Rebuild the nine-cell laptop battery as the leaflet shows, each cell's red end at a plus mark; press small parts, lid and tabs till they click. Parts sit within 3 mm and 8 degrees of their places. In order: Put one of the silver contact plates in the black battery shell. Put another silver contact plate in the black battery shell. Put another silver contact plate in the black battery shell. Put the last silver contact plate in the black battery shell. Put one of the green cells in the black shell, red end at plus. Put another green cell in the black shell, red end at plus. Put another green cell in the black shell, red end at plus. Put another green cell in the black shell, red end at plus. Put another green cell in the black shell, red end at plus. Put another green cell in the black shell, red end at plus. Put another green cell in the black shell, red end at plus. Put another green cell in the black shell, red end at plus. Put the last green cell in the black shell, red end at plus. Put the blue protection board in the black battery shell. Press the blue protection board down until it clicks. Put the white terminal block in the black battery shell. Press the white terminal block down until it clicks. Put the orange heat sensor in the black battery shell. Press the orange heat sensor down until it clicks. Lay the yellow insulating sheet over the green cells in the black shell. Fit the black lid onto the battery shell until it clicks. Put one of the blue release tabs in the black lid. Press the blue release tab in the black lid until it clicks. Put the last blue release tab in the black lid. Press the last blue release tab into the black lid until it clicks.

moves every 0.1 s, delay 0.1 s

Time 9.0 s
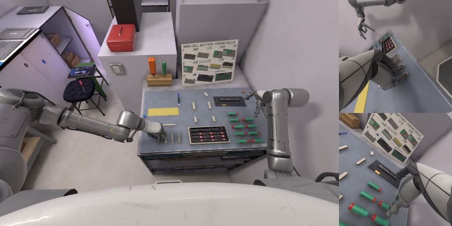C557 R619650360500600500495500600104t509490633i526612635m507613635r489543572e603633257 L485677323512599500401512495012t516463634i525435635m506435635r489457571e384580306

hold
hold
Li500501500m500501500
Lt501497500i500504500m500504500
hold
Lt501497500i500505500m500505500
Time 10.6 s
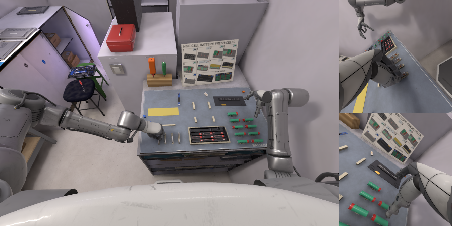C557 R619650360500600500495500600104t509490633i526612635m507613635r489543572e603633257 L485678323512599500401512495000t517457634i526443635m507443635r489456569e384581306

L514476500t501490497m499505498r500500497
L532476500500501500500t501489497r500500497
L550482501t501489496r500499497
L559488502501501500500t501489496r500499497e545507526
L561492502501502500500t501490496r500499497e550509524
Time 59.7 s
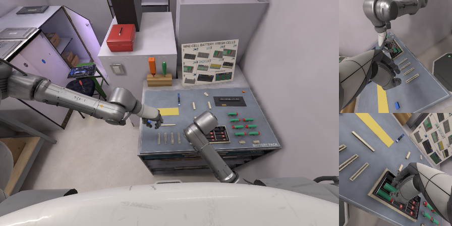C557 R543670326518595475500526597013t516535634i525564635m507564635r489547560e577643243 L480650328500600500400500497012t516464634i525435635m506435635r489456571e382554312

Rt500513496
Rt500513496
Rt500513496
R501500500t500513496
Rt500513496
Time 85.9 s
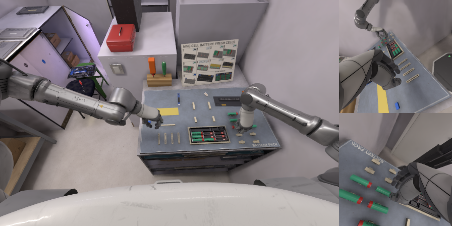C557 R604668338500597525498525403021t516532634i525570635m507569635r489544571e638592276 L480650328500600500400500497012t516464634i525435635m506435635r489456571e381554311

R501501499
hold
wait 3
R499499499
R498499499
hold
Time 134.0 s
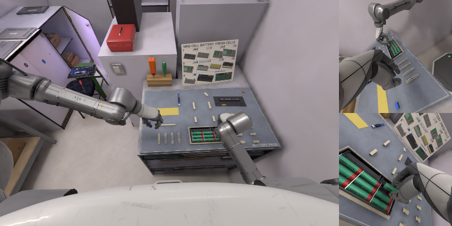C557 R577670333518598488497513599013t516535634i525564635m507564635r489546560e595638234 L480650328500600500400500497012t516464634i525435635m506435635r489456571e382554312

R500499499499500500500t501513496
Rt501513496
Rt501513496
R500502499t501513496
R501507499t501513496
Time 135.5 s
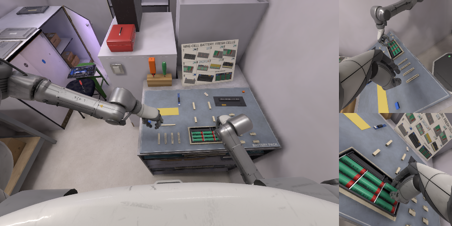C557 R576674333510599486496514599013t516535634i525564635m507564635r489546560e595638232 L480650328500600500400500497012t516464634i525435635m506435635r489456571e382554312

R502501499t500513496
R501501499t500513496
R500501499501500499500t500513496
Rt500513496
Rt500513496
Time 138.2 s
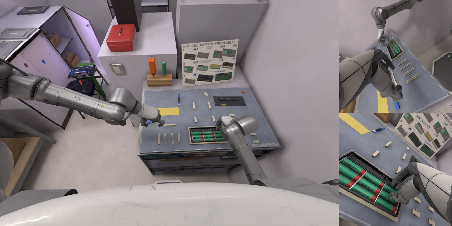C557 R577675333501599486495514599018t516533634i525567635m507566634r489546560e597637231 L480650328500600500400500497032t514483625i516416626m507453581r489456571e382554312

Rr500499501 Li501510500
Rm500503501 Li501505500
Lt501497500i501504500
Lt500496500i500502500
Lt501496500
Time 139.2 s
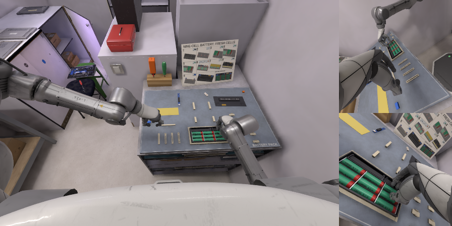C557 R577674333501599486495514599019t516533634i525567635m507569635r489545561e597637231 L480650328500600500400500497013t516471622i518429624m507453580r489456571e382554312

R518456519502500500500r500499506 L500490506t500499500
R527453529502500501500t500499500i500502500m500499499r500499506 L500489507
R532454535503500501500r500499506 L500488508
R535456538503500500500r500499505 L499486509
R535457538504500500500 L499484510
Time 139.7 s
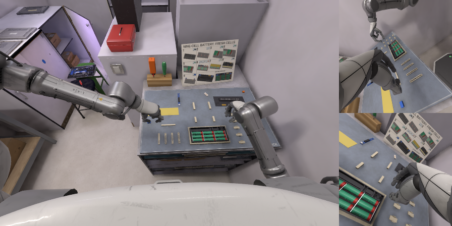C557 R587652346500600490495510599021t516532634i525569635m506569635r489544567e606632246 L480645332500600500400500497012t516469622i518429624m507453580r489456571e383547314

R535457538504500500500m500500501 L499483511
R535458539504500500500r500500501 L499483511
R535460538504501500500 L499482512
R533462536504501500500 L499482512
R529466532503500500500 L499482512e513472504
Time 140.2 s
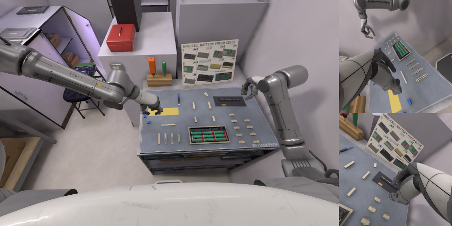C557 R606630367500600496495504600021t516532634i525569635m506569636r489543571e618620267 L479636339500600500400500497012t516469622i518429624m507453580r489456571e388533316

R523473525503500499500 L499482511e510480502
R515480517 L499483510e507484501
R506489507 L499484509e505490501
R501496501 L499485508e502495500
L499486507e499500499
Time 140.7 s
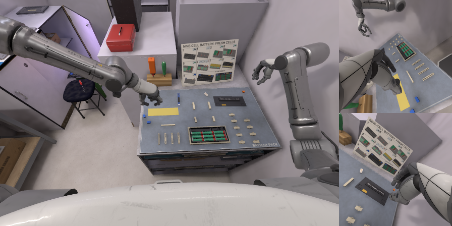C557 R617618379500600499495501600021t516532634i525569635m506569636r489543571e622610279 L479627345500600500400500497012t516469622i518429624m507453580r489456571e392522316

L499487507
L499489507
L499490506
L499490505
L499491505
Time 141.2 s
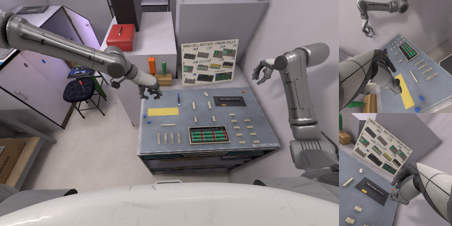C557 R617618380500600500495500600021t516532634i525569635m506569636r489543571e622610279 L479621350500600500400500497012t516469622i518429624m507453580r489456571e390521315

L498493504
L499495502
L499497500
hold
hold
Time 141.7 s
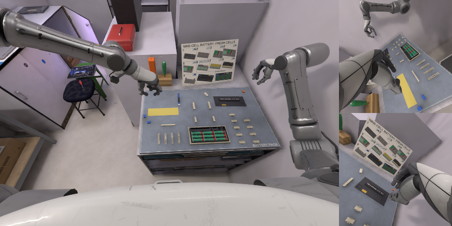C557 R617618380500600500495500600021t516532634i525569635m506569636r489543571e622611279 L479617352500600500400500497012t516469622i518429624m507453580r489456571e389521315

hold
hold
hold
R498498498
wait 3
R499502499e496504503 L499503498
R499508499e496510503 L499509498e501511502
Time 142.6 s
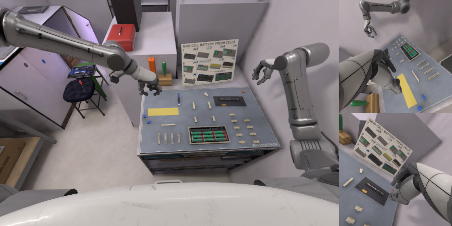C557 R617618379500600500495500600021t516532634i525569635m506569636r489543571e622611279 L479617352500600500400500497012t516469622i518429624m507453580r489456571e389521315

R499516499e498516502 L499517499e501519502
R499522499e499521501 L499523499e501524502
R499524499e499523501 L499524499e501526502
R499523499e499523501 L499523499e501526502
R499521498e499522502 L499521498e500525501
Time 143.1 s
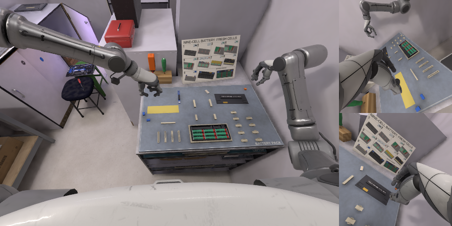C557 R617619380500600500495500600021t516532634i525569635m506569636r489543571e621612278 L479619353500600500400500497012t516469622i518429624m507453580r489456571e390522315

R499519498e499521502 L499520498e500524501
R499518499e499520503 L499520498e500524501
R499516499e499519503 L499518498e500522501
R499511499e500516505 L499512499e500518499
hold
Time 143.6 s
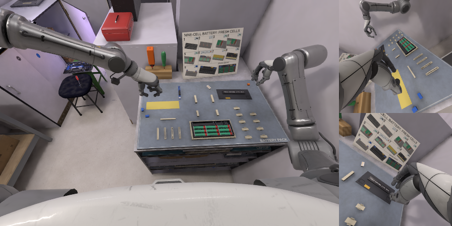C557 R617619380500600500495500600021t516532634i525569635m506569636r489543571e621612279 L479619352500600500400500497012t516469622i518429624m507453580r489456571e390522315

hold
hold
hold
R499500499
L500500499
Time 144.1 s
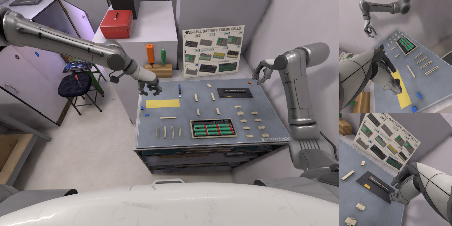C557 R617618380500600500495500600021t516532634i525569635m506569636r489543571e621611279 L478617353500600500400500497012t516469622i518429624m507453580r489456571e390521315

L504499503501501500500
L511496512504503500500e508510508
L521493524508506500500e514517513
L532490536511508500500e520523517
L542486545514509500500e528530521
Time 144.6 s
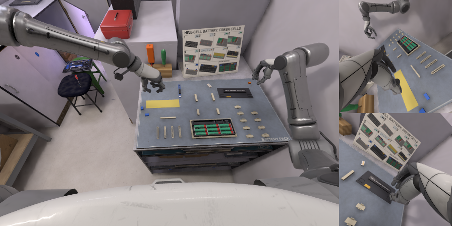C557 R617618380500600500495500600021t516532634i525569635m506569636r489543571e621611279 L484616359500600505400500502012t516469622i518429624m507453580r489456571e393524318

L549481551516508499500e534535522
L552477555516507498500e541541522
Re499500502 L550476555515504497500e544548519
L543480554512501496500e547554514
L532488550509497496500e548554509
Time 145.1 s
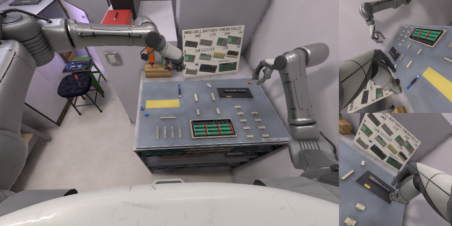C557 R617618379500600500495500600021t516532634i525569635m506569636r489543571e621611279 L509606388504595530401499515012t516469622i518429624m507453580r489456571e412543329

L519502543504494497500e549555503
L508518533498492498500e550556497
L500536521492492499500e550551492
L496550507488493500500e546545487
L494558493486494500500e541540486
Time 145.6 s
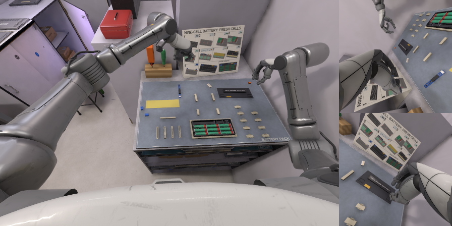C557 R617618379500600500495500600021t516532634i525569635m506569636r489543571e621611279 L519611409506596529400504506011t516469622i518429624m507453580r489456571e437571330

L495559482485496500500e535533485
L497552477486498501500e530524487
L499541477489499501500e524517490
L500526482492499501500e517508494
L500512490e511500498
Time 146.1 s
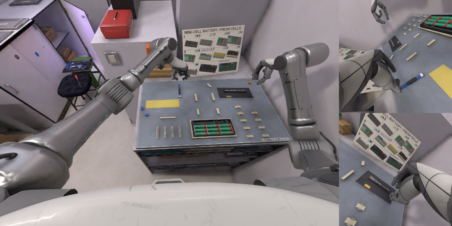C557 R617618379500600500495500600021t516532634i525569635m506569636r489543571e621611279 L517640400505600503400505499011t516469622i518429624m507453580r489456571e453588322

L499502496e507497501
hold
hold
hold
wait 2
L498498497
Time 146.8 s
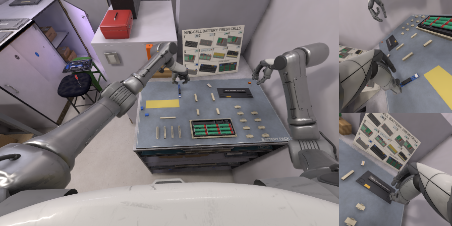C557 R617618379500600500495500600021t516532634i525569635m506569636r489543571e621611279 L518643398504600500400504498011t516469622i518429624m507453580r489456571e454589321

hold
hold
L499498498
hold
L499501497
L499512495500501500500
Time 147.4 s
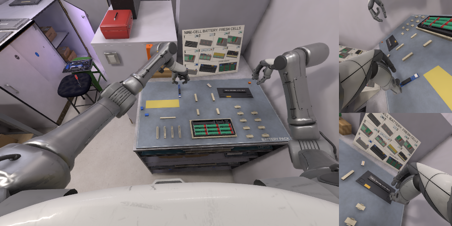C557 R617618379500600500495500600021t516532634i525569635m506569636r489543571e621611279 L517643398504600500400504498011t516469622i518429624m507453580r489456571e454590321

L499523493
L499529493500501500500
L499529493
L499522494
L499514496
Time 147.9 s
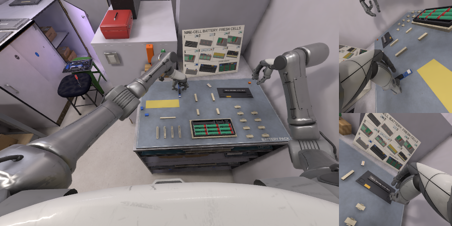C557 R617618379500600500495500600021t516532634i525569635m506569636r489543571e621611279 L517657395504600500400504500011t516469622i518429624m507453580r489456571e457592319

L499507498
L499504498
hold
hold
hold
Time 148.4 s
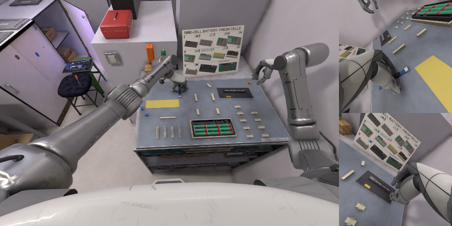C557 R617618380500600500495500600021t516532634i525569635m506569636r489543571e621611279 L518660396504600500400504500011t516469622i518429624m507453580r489456571e460591320

Lt500498500i500502500
Lt501495500i501505500
hold
Li501505500
Lt501496500i501505500
Lt500496500i500505500
Lt501496501i500506500
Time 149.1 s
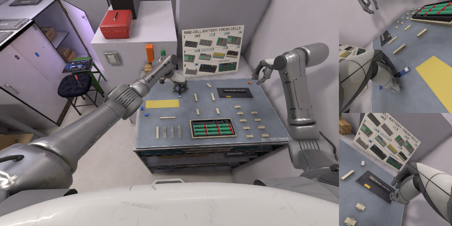C557 R617618380500600500495500600021t516532634i525569635m506569636r489543571e620611279 L518660396504600500400504500005t517464622i519432624m507453580r489456571e460590320

Lt501496500
Lt501495500i501506499
Lt500498499i500502499
Lt500496498i501506497m500500499r500500499
Lt500494497i501508496m500500497r500500497
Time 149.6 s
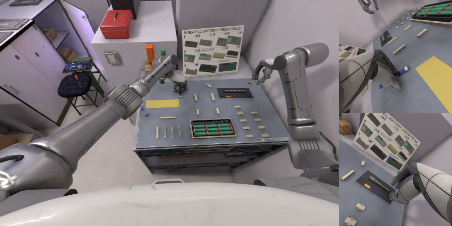C557 R617618380500600500495500600021t516532634i525569635m506569636r489543571e620611279 L518660396504600500400504500000t518460623i518434625m507453580r489456571e460590320

L497498496t501493497i502510496m500500496
L498487495t500493498r500500497e490503501
L501477492500499500500t500493498m500500497r500500497
L507475482500491500500t500493498m500500497r500500497
L513478472500483500500t500493497i501508496m500500497r500500497
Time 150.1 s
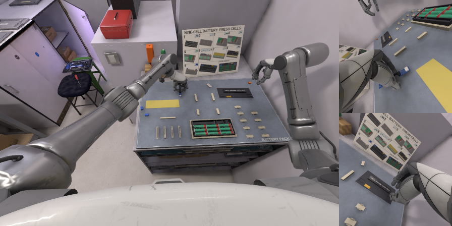C557 R617618379500600499495501600021t516532634i525569635m506569636r489543571e620611279 L518655394503600500400503499000t518459622i519436624m507453576r489456567e455594319

L518481464499475501500t501493497m500500497r500499497e476536476
L523487456499467501500t500492497m500500497r500499497e475530478
L528493449499461501500e481525479
L530495446498458500500t500492498m500500497r500499497e495519482
L530497447498457500500e518522477
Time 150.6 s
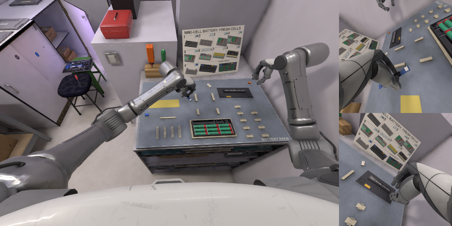C557 R617618380500600499495501600021t516532634i525569635m506569636r489543571e621611279 L529647375501600500413501450000t518459622i519436624m507453571r489455563e441612306

L530499448499457500500e540526468
L530499448499457500500t500493497m500499498r500499499e544517475
L530499448499459500500e540501491
L526502453499464501500e536491500
L521505462499471501500e533489502
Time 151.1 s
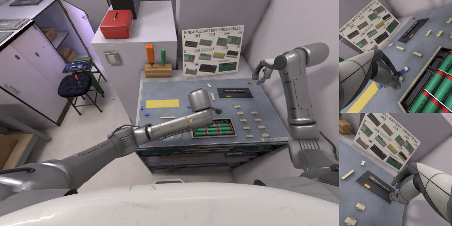C557 R617618380500600500495500600021t516532634i525569635m506569636r489543571e620611280 L545646348503600498474499403000t518459622i519436624m507452568r489454560e456621295

L514507473499480501500e524491502
L506507487e512493504
L501506496e502494506
L498505500e498494508
Le499495506
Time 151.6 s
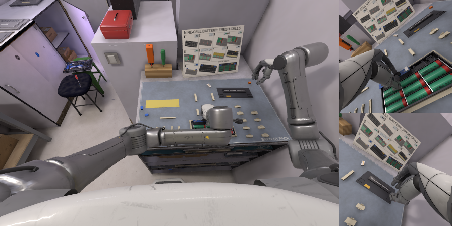C557 R616618380500600500495500600021t516532634i525569635m506569636r489543571e620611280 L551651336502600498504498400000t518459622i519436624m507452568r489454560e465618296

L500500499
L500499498
hold
hold
hold
